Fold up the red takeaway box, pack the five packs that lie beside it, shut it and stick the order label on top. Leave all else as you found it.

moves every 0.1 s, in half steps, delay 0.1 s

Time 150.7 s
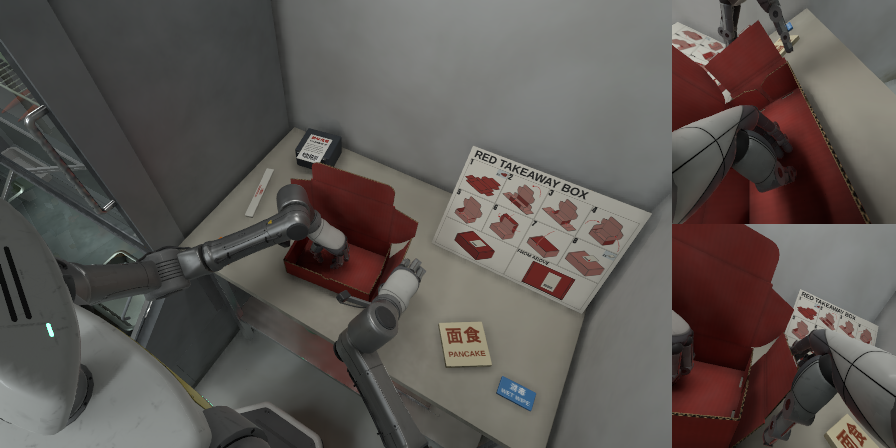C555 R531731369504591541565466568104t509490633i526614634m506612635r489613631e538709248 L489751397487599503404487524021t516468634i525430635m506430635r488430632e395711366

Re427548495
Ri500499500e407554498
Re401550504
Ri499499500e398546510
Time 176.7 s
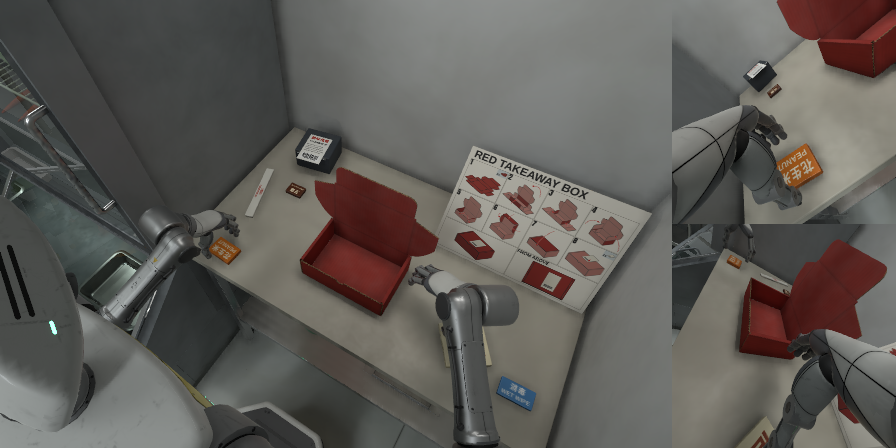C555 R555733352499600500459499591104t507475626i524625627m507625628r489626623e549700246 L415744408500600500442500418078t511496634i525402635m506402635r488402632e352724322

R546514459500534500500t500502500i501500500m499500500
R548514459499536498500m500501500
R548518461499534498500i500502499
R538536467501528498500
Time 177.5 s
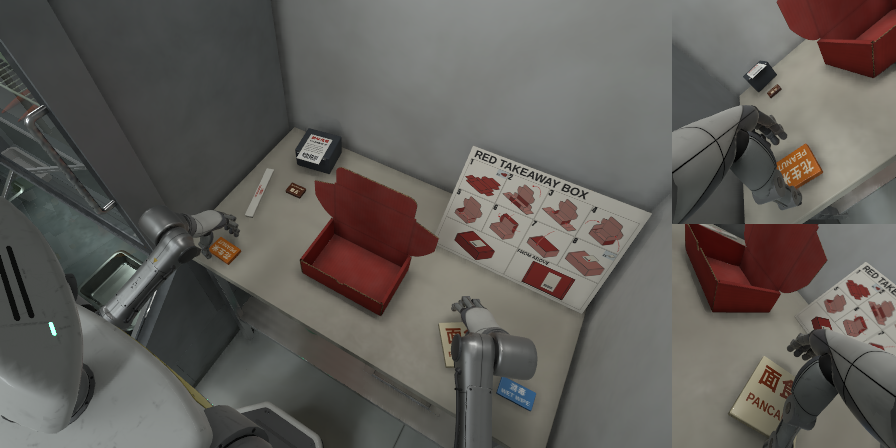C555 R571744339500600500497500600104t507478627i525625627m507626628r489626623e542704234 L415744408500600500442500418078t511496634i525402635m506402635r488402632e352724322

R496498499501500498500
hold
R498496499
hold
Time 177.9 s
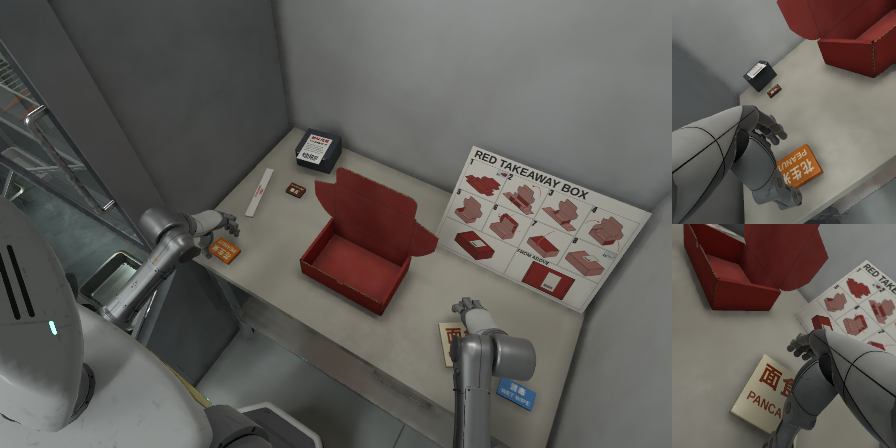C555 R571744339500600500498500600104t507478627i525625627m507626628r489626623e542704234 L415744408500600500442500418078t511496634i525402635m506402635r488402632e352724322

hold
R498498501 L498498501
R498496501
hold
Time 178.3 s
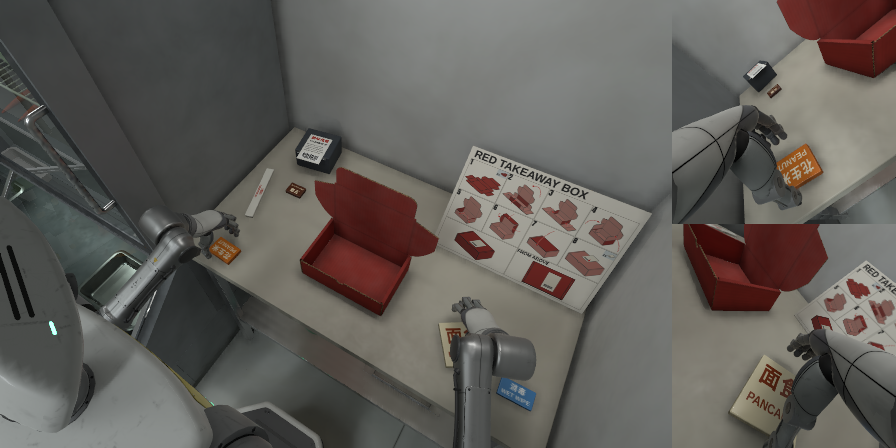C555 R571744339500600500498500600104t507478627i525625627m507626628r489626623e542704234 L415744408500600500442500418078t511496634i525402635m506402635r488402632e352724322

hold
hold
R502524499t500504502i500497503m500496503r500497502e490508508 L499524498t500497500i500505500m500504500r500503500
R505548497500498500500t501507504i500493505m500492505r500494505e485512508 L499546496t501494500i500508500m500507500r500506500
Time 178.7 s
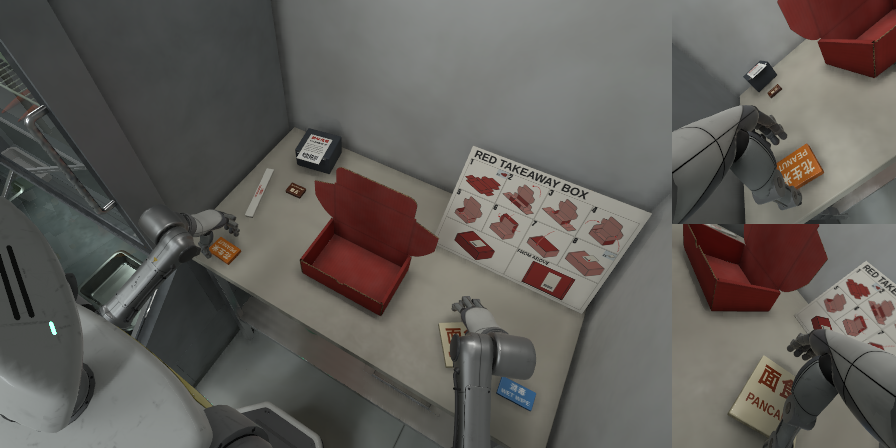C555 R572746339500600500498500600104t507479627i525625628m507625629r489625624e541705235 L415746408500600500442500418076t511496634i525403635m506403635r488402632e352723321

R502544499t501510506i500490506m500489506r500491506 L499544496499500502500t501491500i500510500m500510500r500509500
R501526498i500489505m500489504r500489506 L499528498t502490500i500510500m500510500r500510500
R499510498t500501500i500490503m500489502r500489503 L498512499t502490500i500511500m500511500r500511500
Rt500502501i500490502m500490501r500489501 Lt502490500i500511500m500511500r500511500
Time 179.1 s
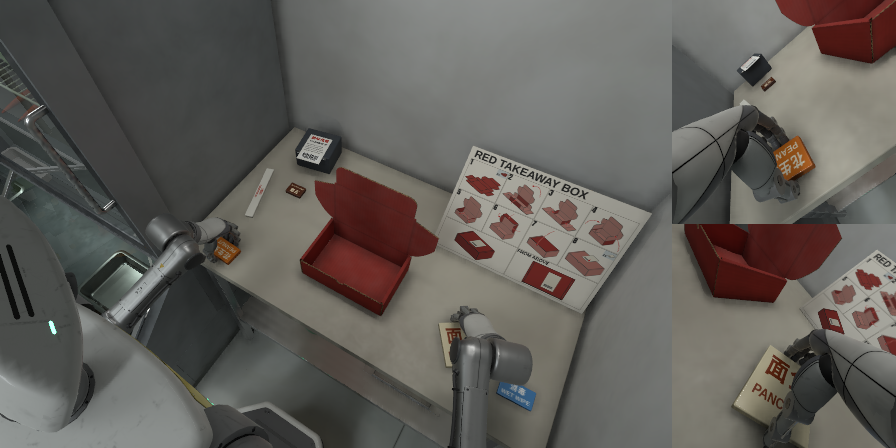C555 R572753339500600500497500600104t508487632i525612634m506612635r489612631e539706235 L415752408499600500442499418052t513485634i525416635m506416635r488415632e352724319

R498500499t500507502i500501500m500502500r500497500 L498500499t500501500i500499500m500499500r500505500
Rt501518505i500501500m500503500 Lt500492499i500501500m500499500r500501499
Rt501527505i500497501m500502500r500502500 L499502498t501482498i499505499m500501499r500502499
Rt500524504i500490502m500495500r500497501 Lt501479497i499510499m500505499r500504499
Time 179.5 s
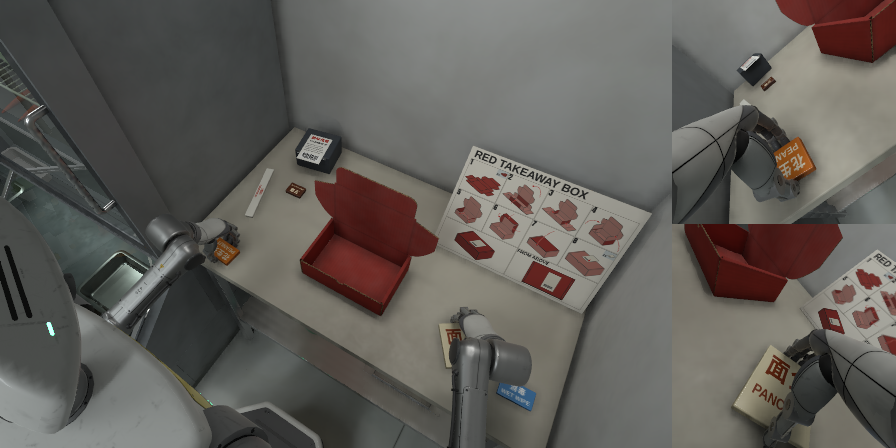C555 R572753339500600500497500600104t509490633i525613634m507613635r489612630e539706235 L415753407499600500442500418051t513484634i525417635m506416635r488417631e352724319

Rt500521504i499488503m500494501r500493502 Lt501481497i499511498r501504499
R498498499t500520503m500493501 L498498499t501479497i499513498m500508499
R498486499t500521504i499489503m500494501r500494501 L498486499t501479497
R498468499t500521504r500496501 L498468499t501479497
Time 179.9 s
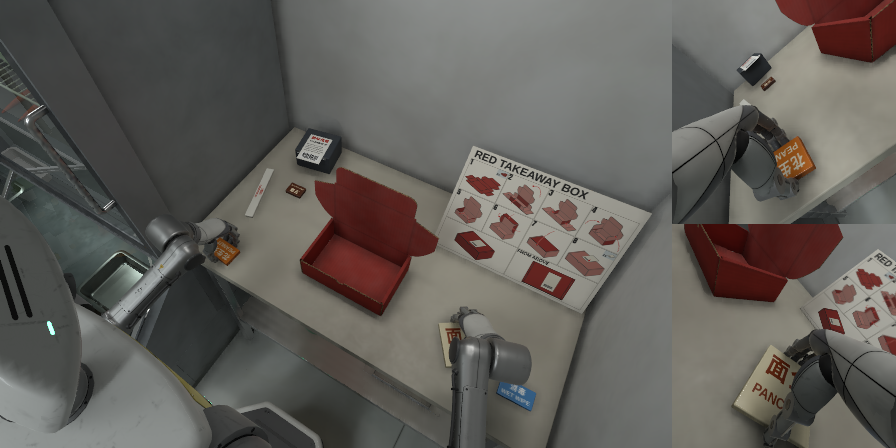C555 R572752339500600500497500600104t509490633i525612634m507612635r489611631e540706235 L415752407499600500442499418050t513484634i525418635m507418635r489417631e352724319

R498442499t500521504 L498442499t501479496m500506498
R499428498t500521504r500495501 L498430499t501478496r500503500
R499450498t499521504r500495501 L498452499t501478496
R498480499t499521503 Lt501478496
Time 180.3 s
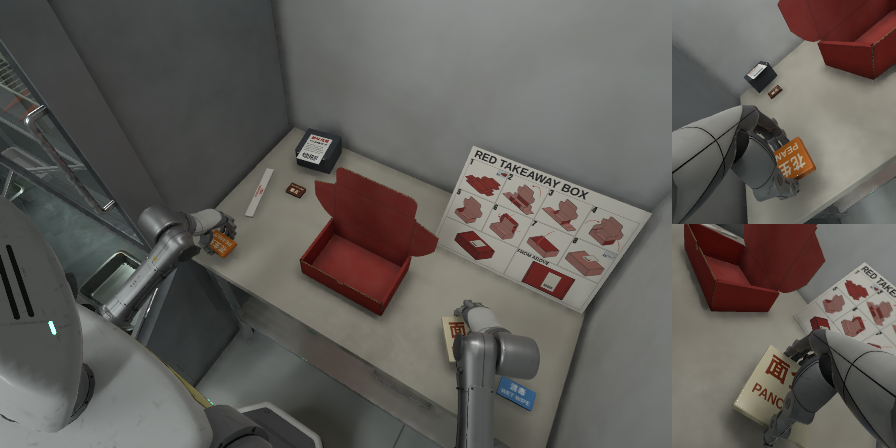C555 R572740339500600500497500600104t509489633i525612635m507612635r489611631e543703234 L415740408499600500442500418050t513484634i525418635m507418635r489417631e352723324

Rt499521503 Lt501479496r500504499
Rt499521503 Lt501479496
Rt499521504 Lt501479496
Rt499521504 Lt501478496r500503500
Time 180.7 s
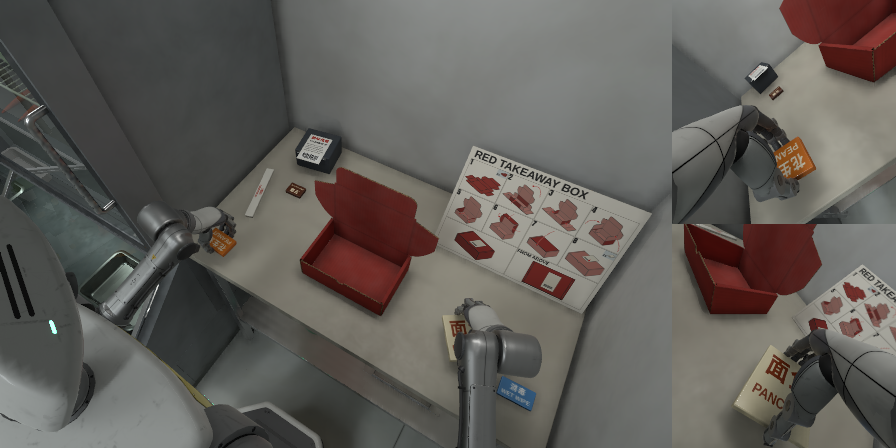C555 R572740339500600500497500600104t509489633i525612635m507612635r489611631e543703234 L415740408499600500442500418050t513484634i525419635m507418635r489418631e352723324

R499498498t499521504 Lt501478496
Rt499521503 Lt501478497
R499498498t499521503 Lt501479497
Rt499521503 Lt501479496
Rt499521504 Lt501478496
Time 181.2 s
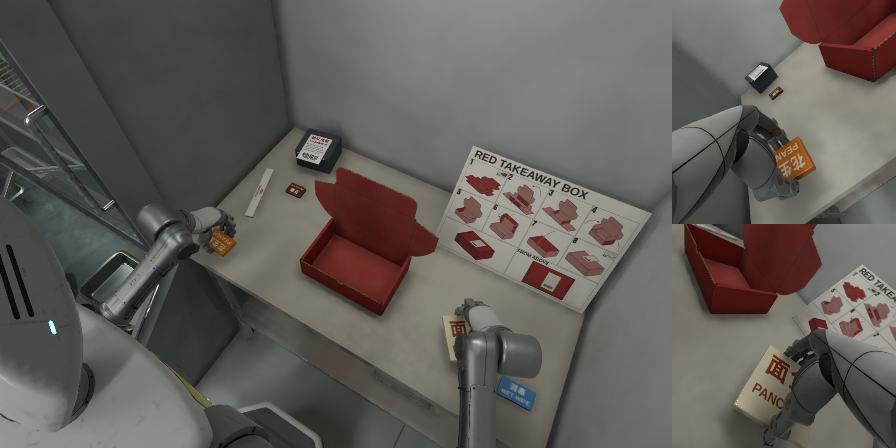C555 R572741339500600500497500600104t509490633i525612634m507612635r489611631e543703234 L415740408499600500442500418050t513484634i525419635m507418635r489417631e352723324

Rt499520504 Lt501478496
R483480510500494500500t498521504 Lt501479496
R457450530500484500500t498521503 Lt501479496
R438432545500474500500t498521503i500490502 Lt501479496
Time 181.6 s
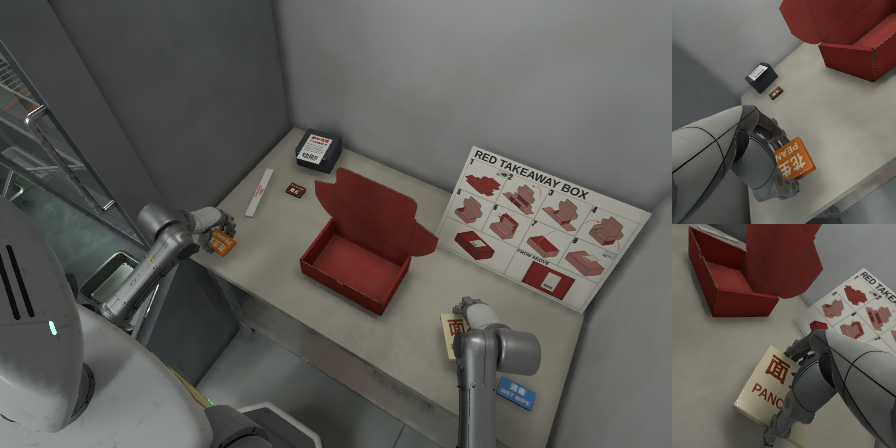C555 R568736342500600500491500600104t509489633i525612635m507612635r489611631e545702236 L415740407499600500442500418050t513484634i525418635m507418635r489417631e352723324

R428434553500470500500t498520503e524486556 Lt501479497
R422448558500468500500t498521503e518492565 Lt501479497
R415466560499464502500t498521504e512494572 Lt501478497
R412480563499462502500t498520504e506496576 Lt501478496
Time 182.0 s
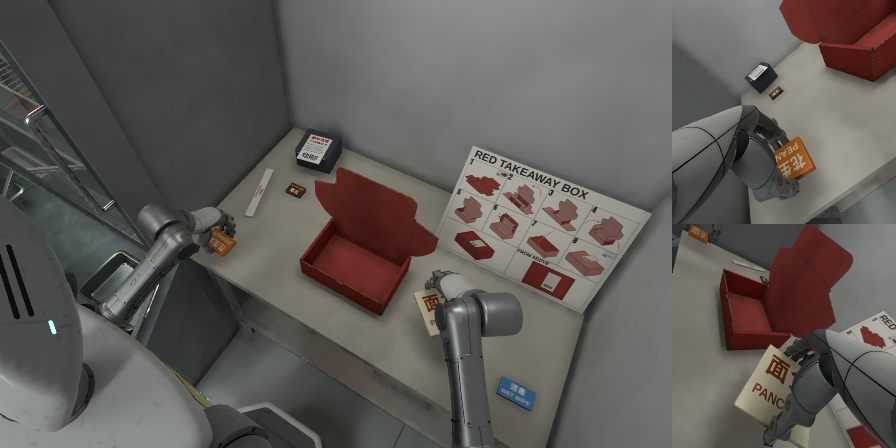C555 R552726354500600500468500595104t509489633i525612634m507612635r489611631e549700249 L415740408499600500442500418050t513484634i525419635m507418635r489417631e352723324

R412490565500462500500t498521504e499498581 Lt501478496
R412494565502464501500t498521503 Lt501478496
R412496565502464501500t498520503 Lt501479496i500512498
R411498563502462501500t498520503 Lt501479496
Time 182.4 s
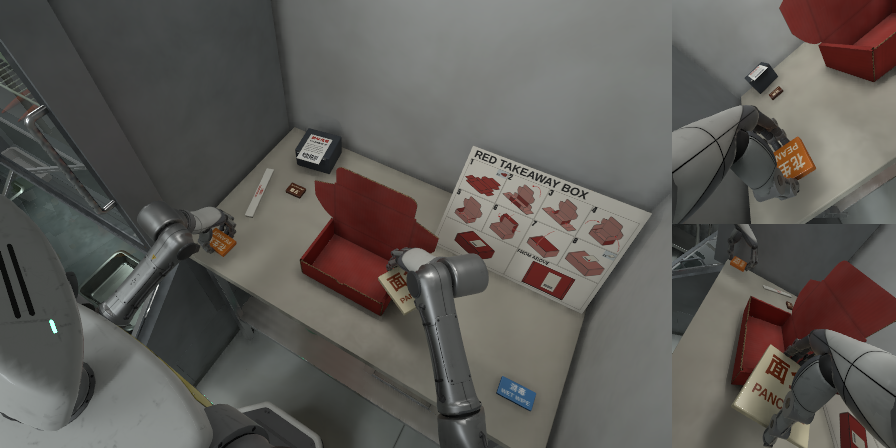C555 R533725369500600500443500582104t509489633i525612634m507612635r489611631e548699266 L415740408499600500442500418050t513484634i525419635m507418635r489417631e352723324

R411502563500462500500t498520504 L499498498t501479496
R412510563500464500500t498520504 Lt501478497
R415520562501464502500t498521504 Lt501478497
R425536554501470502500t498520503 Lt501478497
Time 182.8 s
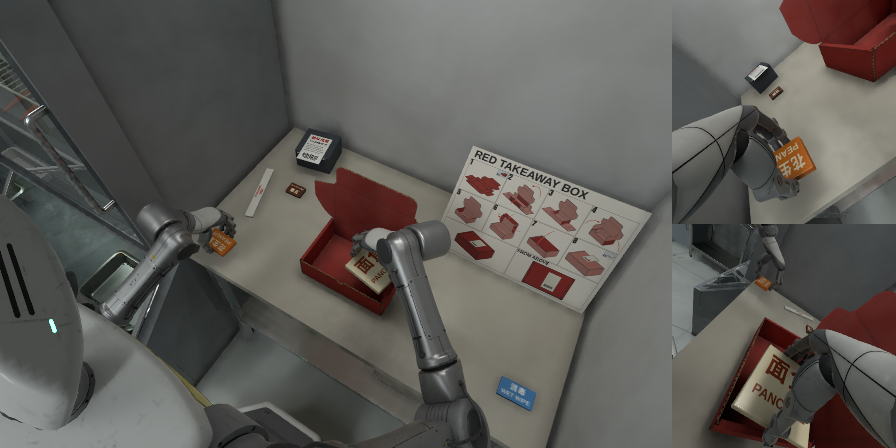C555 R514728383500600499422500563104t509489633i525612634m507612635r489611631e543697285 L415740408499600500442500418050t513484634i526419635m507418635r489417631e352723324

R443554541502476501500t498520503 Lt501478496
R462570525502484501500t498520503 Lt501478496
R483582508t498520504i499490503e464524509 Lt501478496
R499578498t498520504 Lt501478496
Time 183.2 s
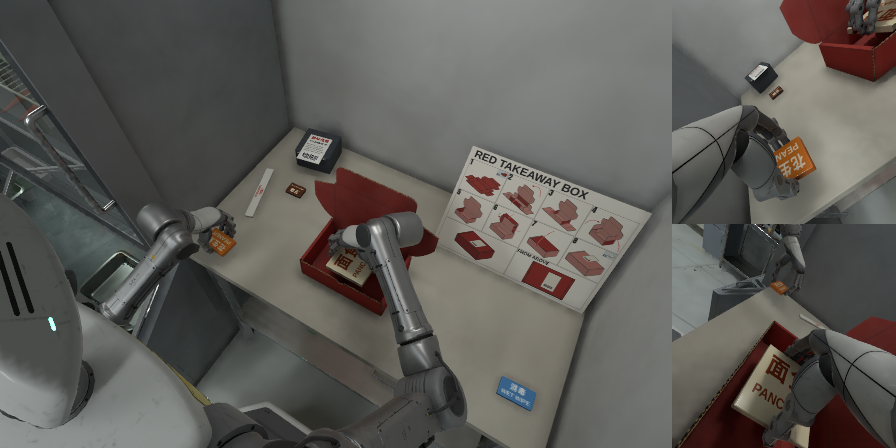C555 R505742390500600499415500552104t509489633i525612634m507612635r489611631e536699293 L415740408499600500442500418050t513484634i526419635m507418635r489417631e352723324

R503562495t498520503 Lt501478496
R501536496t498520503 Lt501478496
R501514496t497520503i500489502m500495500 Lt501478496
Rt497520503 Lt501478496
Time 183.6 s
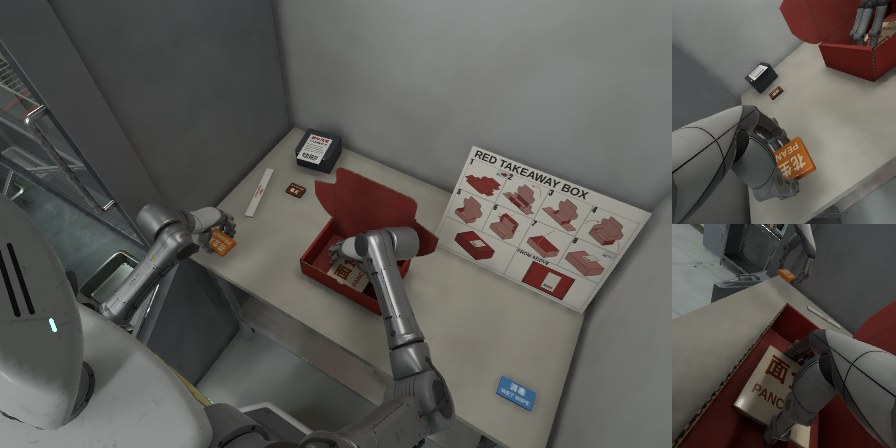C555 R506752389499600500415500552104t509489633i525612635m507612635r489611631e533701292 L415740408499600500442500418050t513484634i526419635m507418635r489417631e352723324

Rt497520503 Lt501478496
Rt497520504 Lt501478496
Rt497521504 Lt501478496
Rt497521504m500496501r501496501 Lt501478496
R503500497t497521504 Lt501478496
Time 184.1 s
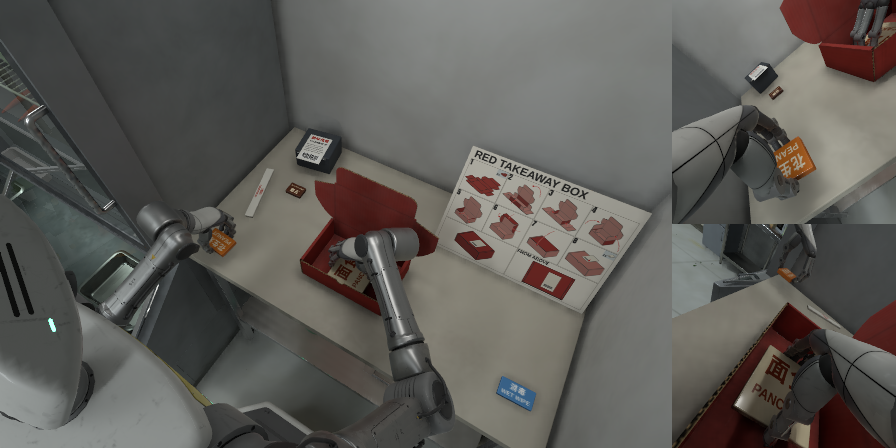C555 R506752389500600500415500552104t509489633i525611635m507611635r489611631e533701292 L415740408499600500442500418050t513484634i526419635m507418635r489417631e352723324

Rt497520503 Lt501478496
Rt497520503 Lt501478496
Rt497520503 Lt501478496
Rt497520503r500495501 Lt501478496
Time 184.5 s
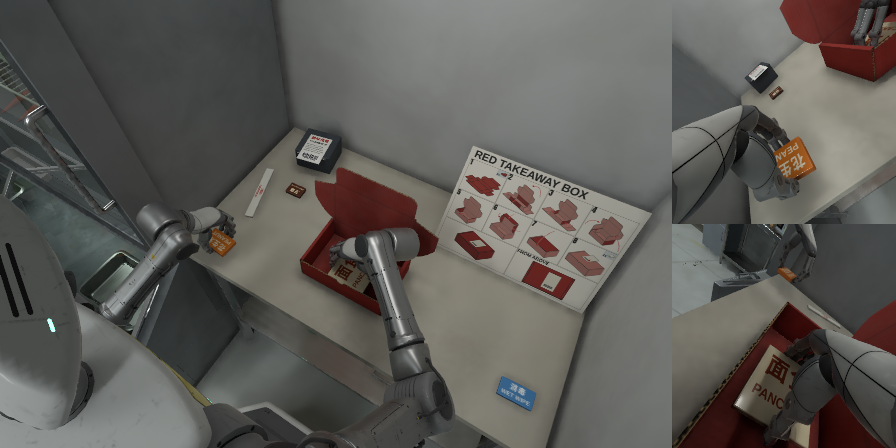C555 R506752389500600500415500552104t509489633i525611634m507612635r490611631e533701292 L415740408499600500442500418050t513484634i526419635m507418635r489417631e352723324

Rt498515503i499492502m500496500r500497501 L505492497t501478496
Rt499505501i500497501m500499500r500499500 L533466492t501478496
Rt500499500i500501500m500501500r500501500 L564442486t501478496
L583434485500498500500t501478496i498512498
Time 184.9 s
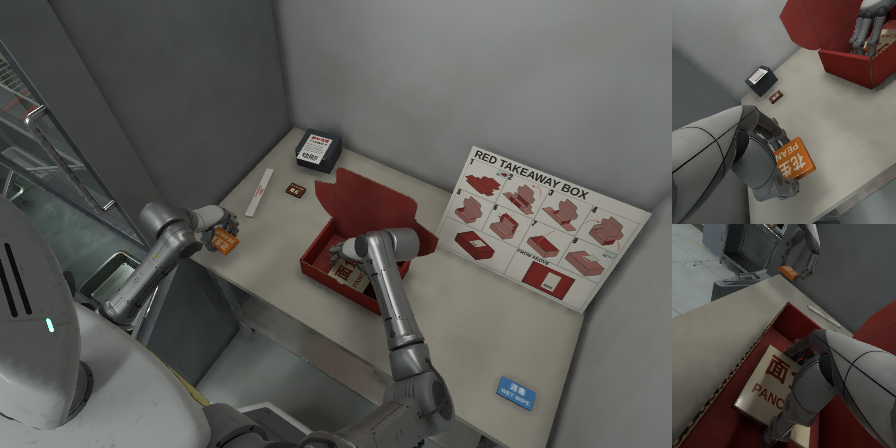C555 R506752389500600500415500552104t508488632i525613634m507612635r490612631e533701292 L422734406499600500442500418050t513484634i526419635m507418635r489417631e357724328

R501492498i500501500m500501500r500501500 L592442483t501478496
R501458498t500501500m500501500r500501500 L598458481500498500500t501478496
R501418498t500498499i500502500m500503499r500503499 L603474480t501478496i499512498m500506499e564494548
R499400498t499494497i500506497m500506497r500506497 L605486481t501478496e542486559
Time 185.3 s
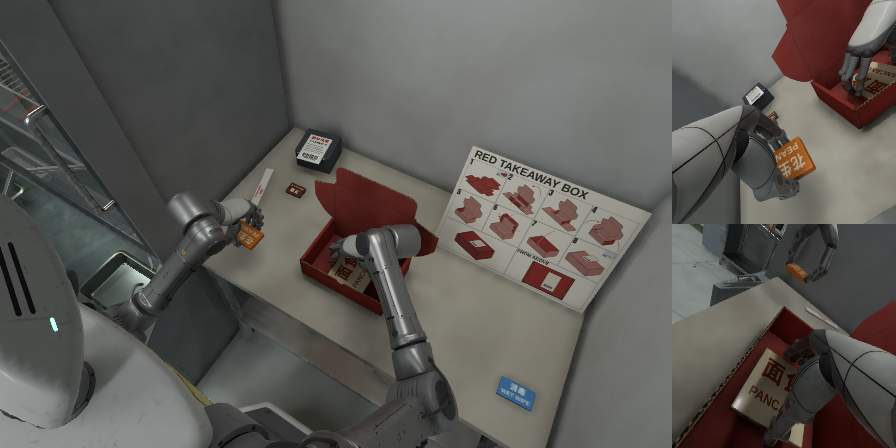C555 R507743389500600500415500553104t508488632i526615634m507614635r490614631e536699292 L443725403499600500444500417050t513484634i525418635m507418635r489417631e374724337

R502406492500502500500t499494497i500506497m500507496r499507496 L603494480500498500500t501479496e546486554
R530440473500516500500t500497498i499504497m499504498r499504498 L605498481t501479496e553484550
R560478448500530500500i500504497m499501499 L605498479499498498500t501479497e555480550
R574498433499536502500i500504497 L605500479t501479497e550474559
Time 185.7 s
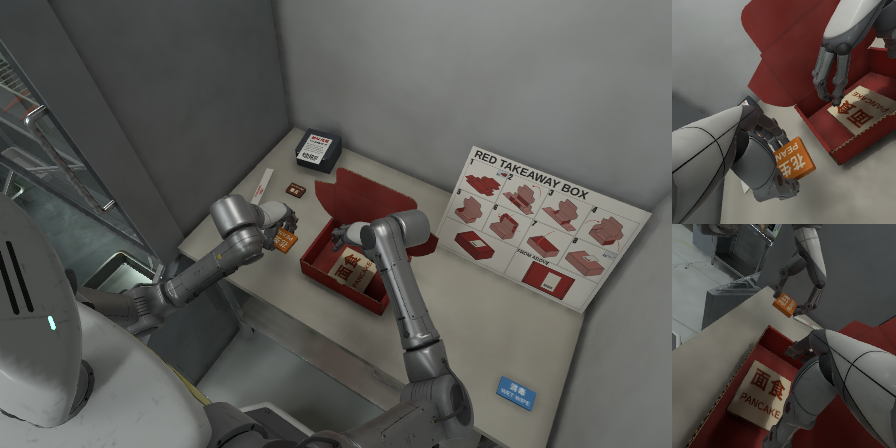C555 R513730384500600501422500562104t508483629i525616634m506620631r489620628e542698285 L466725399499600500445499416050t513484634i525418635m507418635r489417631e385721349

R577500430499536502500i500504497 L605504479501498498500t501479497e549468565
R575500431498536499500i500504497 L603512480t501478496e552464560
R574500433498536499500i500504497 L600520482501498498500t501478496e552460560
R574500435498536499500i500504497 L592536483t501478496e547464548
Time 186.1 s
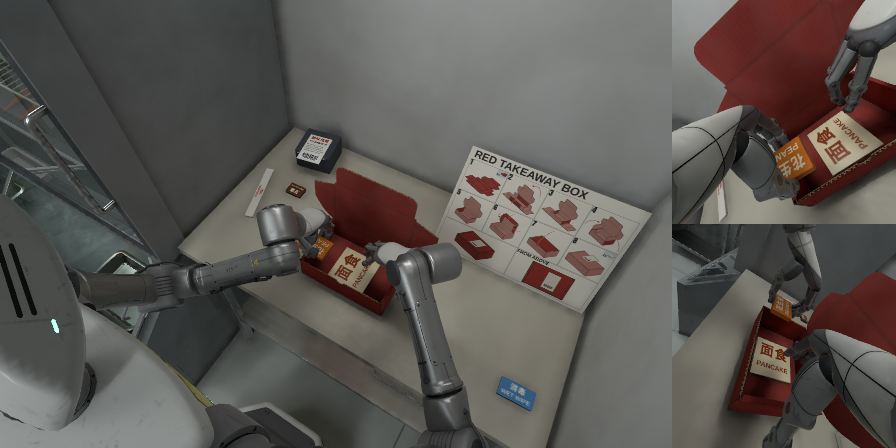C555 R530730369500600501441499581104t508483629i524616634m506620631r489620628e546701266 L489727395499600500447499415050t513484634i525419635m507418635r489417631e396713362

R574500435498538499500 L576550487t501478497e538470537
R574500435500538500500i501504497 L546568492499500498500t501478497e515488514
R572498434500536500500i501504497 L514578495t501478497e493506494
R570498434499536498500i501504497 L499568498t501478496e487512486
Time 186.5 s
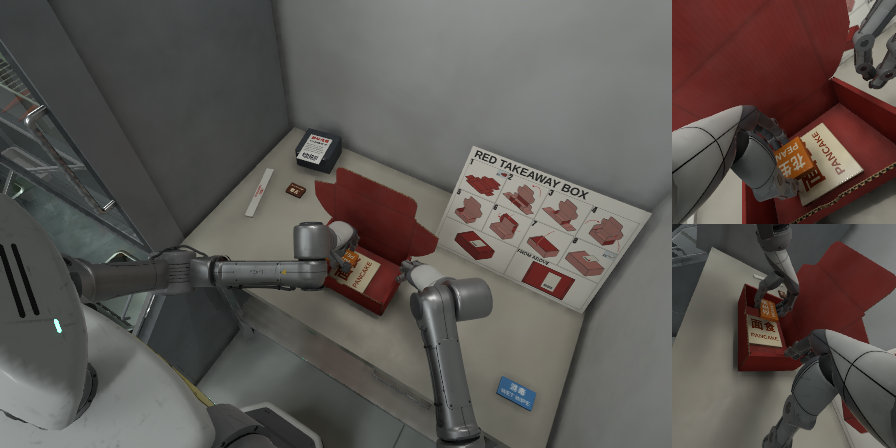C555 R546730355499600501466499594104t508483629i525616634m506620631r489620628e546702248 L500741393498600500447499415050t513484634i525419635m507418635r489417631e401710365

R572498434499536498500i500504497 L494550500t501478496e489510489
R572500434498536499500i500504497 L496528501t501478496e494506492
R574500435498536499500i500504497 Lt501478496e499502498
R574500435499536498500i500504497 Lt501478496m499506499
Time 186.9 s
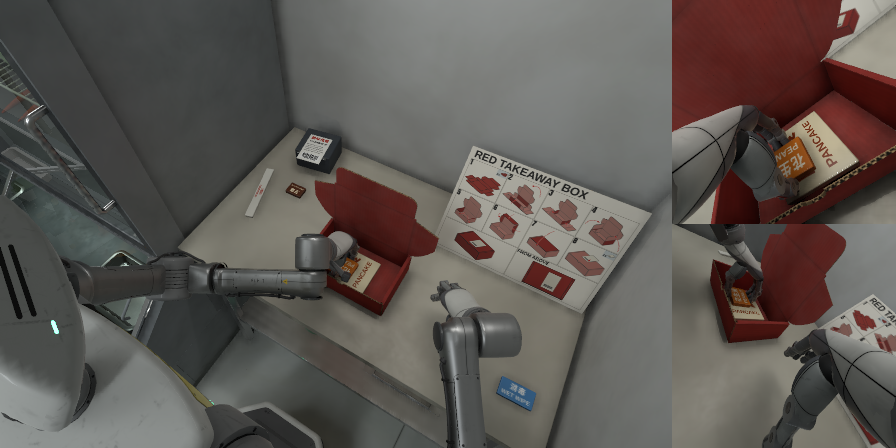C555 R562730341499600500493500600104t508483629i524616634m506620631r489620628e544702234 L500748393499600500447499415050t513484634i525418635m507418635r489417631e399711364

R574500435499536498500i500504497e483502454 Lt501479496
R572502434500536500500i501504497 Lt501479496
R572506434500536500500i501504497 Lt501479496
R574510435499538498500i501504497 Lt501478497
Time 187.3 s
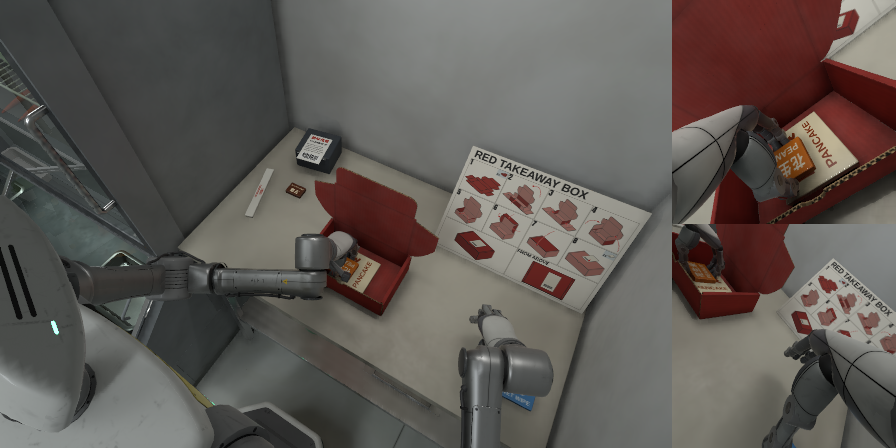C555 R579731326499600501521499598104t508483629i525615634m506620631r489620628e541702224 L500748393499600500447499415050t513484634i525418635m506418635r489417631e399711364

R574514435499538498500i500504497 Lt501478497
R571518436498536499500i500504497 Lt501479497
R566518441498534499500i500504497 Lt501478496
R541512461499522498500i500504497 Lt501478496
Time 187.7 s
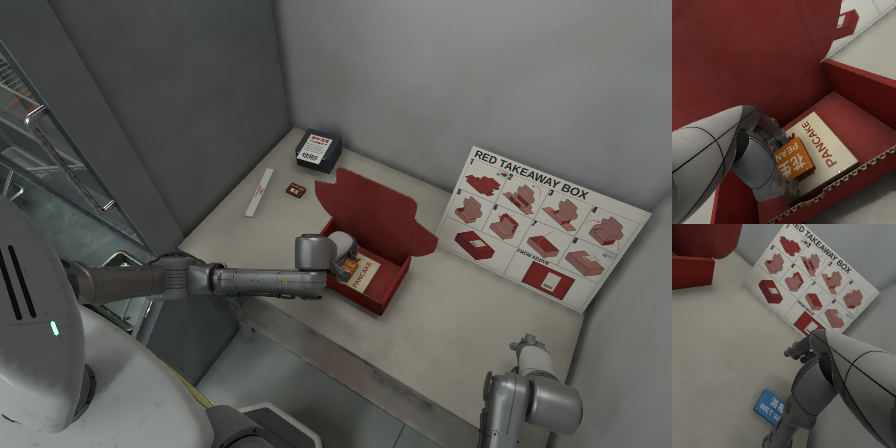C555 R595735313499600500546500589104t508483629i524615634m506620631r489620628e538702218 L500748393499600500447499415050t513484634i525418635m506418635r489417631e399711364

Ri500504497 Lt501478496
Ri500504497 Lt501479497
Ri501504497 Lt501479497
Ri501504497 Lt501479496
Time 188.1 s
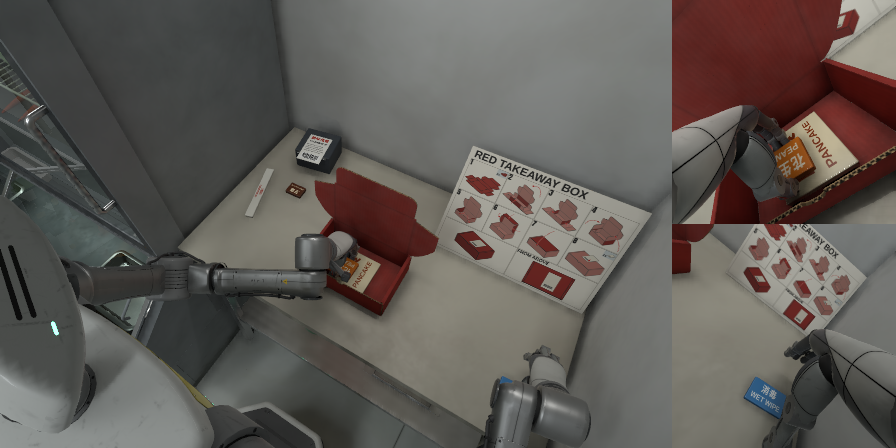C555 R597736311500600500549500587104t508483629i525615634m506620631r489620628e537702218 L500748393499600500447499415050t513484634i525419635m506418635r489417631e399711364

Ri501504497 Lt501478496
R496496501i500504497 Lt501478496
Ri500504497 Lt500479497
R496496501i500504497 Lt500479497
Ri500504497 Lt500479496
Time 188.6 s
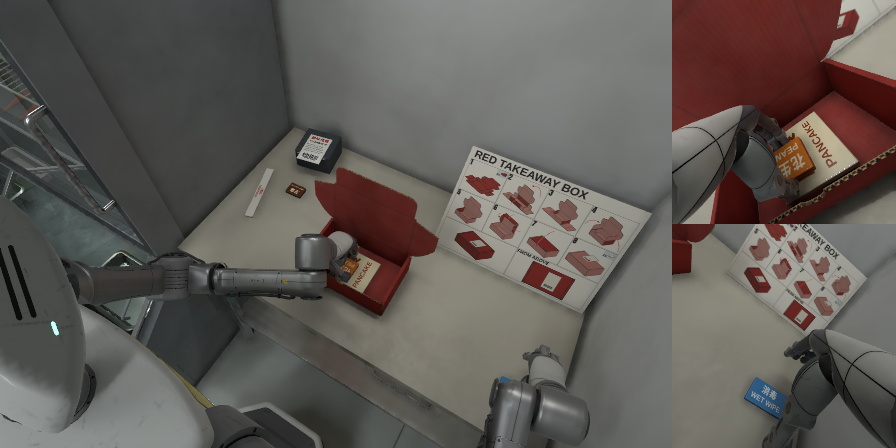C555 R596736311500600500549500587104t508483629i524615634m506620631r489620628e537702218 L500748393499600500447499415050t513484634i525419635m506418635r489417631e399711364

Ri500504497 Lt500478496
Ri500504497 Lt500478496
R496516499t500504502i501494502m500497502r500495502 Lt500489499i500506499m500503499r500502500
R496548499t501508504i501491502m500493504r500492504 Lt500501500i500501500m500501500r500501500
R496554499t501510504i500490501m500490504r500490503 Li500499500m500499500r500499500
R496528499t502511503i500494499m500489502r500490501
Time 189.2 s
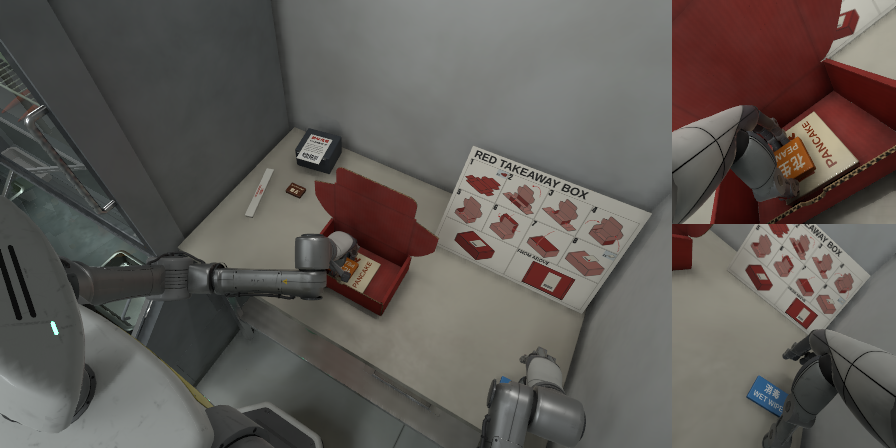C555 R596742311500600500549500587104t509488632i525605637m506615634r489614631e535705218 L500748393499600500447499415052t513486634i525418635m506417635r488417632e399711364

R498504499t501510501i500496498m500490500r500489500 L496480499t500499500i500499500m500498500r500498500
Ri500495499m500490500r500490500 L496448499t500501500i500498500r500498500
Rt501504500m500490500r500490500 L498422499t499504500i500494500m500495500r500495500
Rt501505500i500495500m500495500r500494500 L498414499t499506500i500491500m500492500r500492500
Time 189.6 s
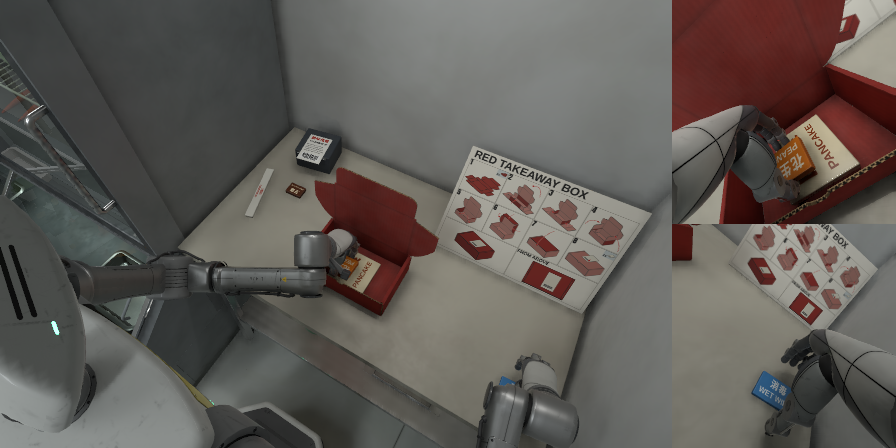C555 R596744311500600500549500587084t510500634i525598635m506601635r489600631e534705218 L500741393500600500447500415055t512487634i525416635m506415635r488415632e400710365

Rt501508500i500496500m500495500r500495500 L477430508500498500500t499503500e500484525
Rt501504500m500495500 L441458528i500497500
Rt501504500 L412480541
Ri500498500m501500500 L404486542500500500500
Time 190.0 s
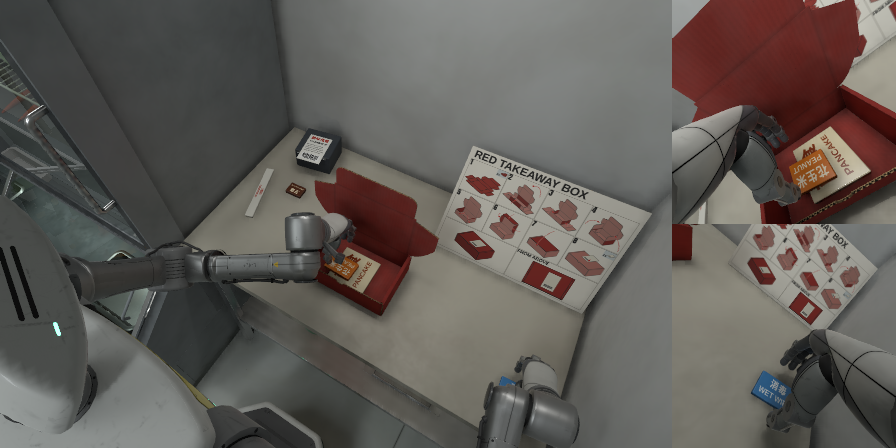C555 R596745311500600500549500587071t511506634i524593635m506594635r489594631e534705218 L492729397500600500448500415067t512491634i525408635m506408635r488408632e393709370

Rt500508500i500495500m500499500 L425488534
Rt500502500i501500500 L463494515502498501500
Ri500502500m500499500
hold
